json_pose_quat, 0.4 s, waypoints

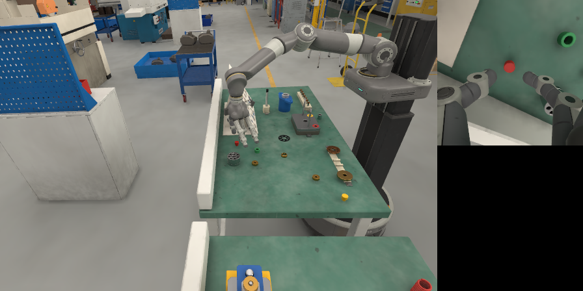R 779 117 925, -1 0 -100, -36 93 0, 40, tips 0 -33 175, 30 125 157, 0 30 178, -30 125 157. Base. Camera 944 1156 1587, -5 -82 -57, -99 11 -6
{"arm": {"position": [0.779, 0.117, 0.925], "rotation": [0.003, 0.185, -0.983, -0.001], "gripper": 0.040, "thumb": [0.000, -0.033, 0.175], "index": [0.030, 0.125, 0.157], "middle": [0.000, 0.030, 0.178], "ring": [-0.030, 0.125, 0.157]}, "base": [0.000, 0.000, 0.000]}

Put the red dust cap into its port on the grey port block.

{"arm": {"position": [0.782, 0.118, 0.881], "rotation": [-0.001, 0.185, -0.983, 0.004], "index": [0.030, 0.124, 0.157], "middle": [0.000, 0.031, 0.178]}}
